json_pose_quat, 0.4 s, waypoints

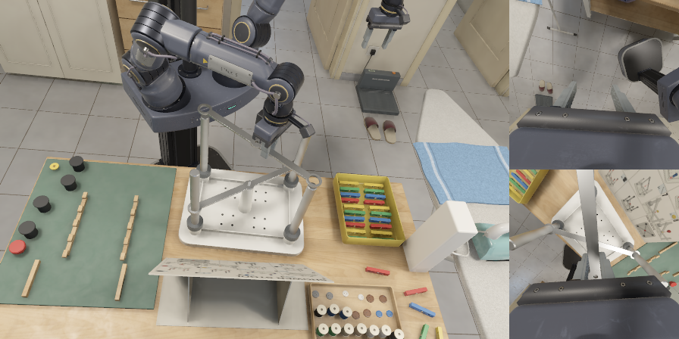R 550 -87 349, -1 0 -100, 31 -95 -1, 19. L 365 506 382, 0 0 -100, -46 -89 0, 65. Base. Camera 981 -544 1061, -44 43 -79, 57 81 13
{"right": {"position": [0.550, -0.087, 0.349], "rotation": [0.002, -0.987, -0.158, 0.005], "gripper": 0.019}, "left": {"position": [0.365, 0.506, 0.382], "rotation": [0.000, 0.971, -0.239, 0.001], "gripper": 0.065}, "base": [0.000, 0.000, 0.000]}

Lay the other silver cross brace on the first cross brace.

{"right": {"position": [0.551, -0.087, 0.221], "rotation": [0.006, -0.987, -0.158, 0.005], "gripper": 0.007}, "left": {"rotation": [-0.001, 0.971, -0.239, 0.001]}}
